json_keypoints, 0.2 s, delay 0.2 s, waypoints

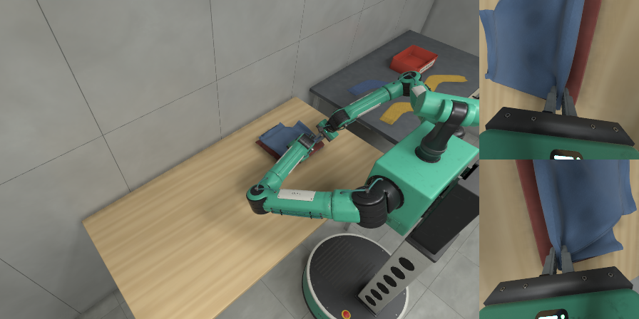R 577 -152 65, 37 17 -91, 93 1 38, 10. L 573 44 64, 37 -15 -92, -93 -1 -37, 11. Base. Camera -88 921 1287, 51 -41 -76, -63 -77 -1
{"right": {"points": [532.1, -172.6, 174.3, 562.8, -152.6, 59.0, 590.5, -152.2, 70.3]}, "left": {"points": [528.4, 61.8, 173.5, 558.6, 43.6, 57.7, 587.3, 44.0, 69.3]}, "base": [0.0, 0.0, 0.000]}

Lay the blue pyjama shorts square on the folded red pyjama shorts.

{"right": {"points": [529.5, -172.8, 174.4, 555.4, -152.9, 57.2, 592.3, -152.4, 72.2]}, "left": {"points": [524.2, 62.8, 173.6, 549.6, 44.5, 55.9, 587.5, 45.0, 71.1]}, "base": [0.0, -0.7, 0.000]}
